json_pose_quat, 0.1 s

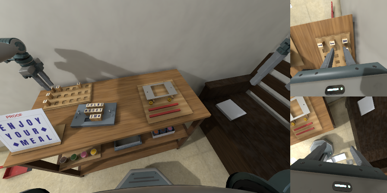R 388 -472 326, 1 0 -100, -30 -96 0, 102. L 679 581 94, -1 -1 -100, 99 16 -1, 38. Base. Camera 132 -5 588, 65 -4 -76, -6 -100 0
{"right": {"position": [0.388, -0.472, 0.326], "rotation": [0.000, 0.989, -0.149, 0.003], "gripper": 0.102}, "left": {"position": [0.679, 0.581, 0.094], "rotation": [0.001, 0.647, 0.763, -0.009], "gripper": 0.038}, "base": [0.000, 0.000, 0.000]}

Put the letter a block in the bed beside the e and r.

{"right": {"rotation": [0.000, 0.989, -0.149, 0.002]}, "left": {"position": [0.706, 0.616, 0.079], "rotation": [-0.001, 0.637, 0.771, 0.000], "gripper": 0.041}}
